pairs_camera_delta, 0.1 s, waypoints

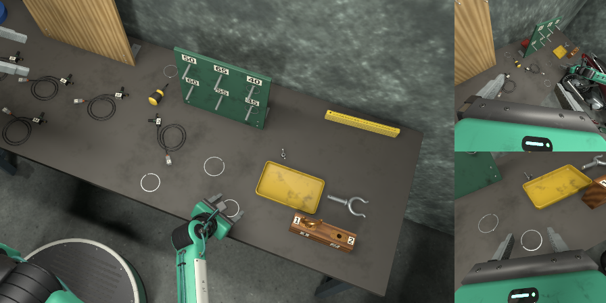R 6 160 1281, 48 -27 83, 77 59 -26, 72. L -501 -238 1071, 77 15 63, 29 79 -54, 110. Base. Camera 1289, 0 -38 -92

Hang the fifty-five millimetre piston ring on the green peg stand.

R: position x=+1 y=+4 z=+19 rotation rx=+0.4 ry=+0.1 rz=-0.4 grip=-7 | L: position x=-1 y=+0 z=+0 rotation rx=+0.0 ry=+0.1 rz=+0.0 | base forward=+0 left=+0 turn_left=+0.0
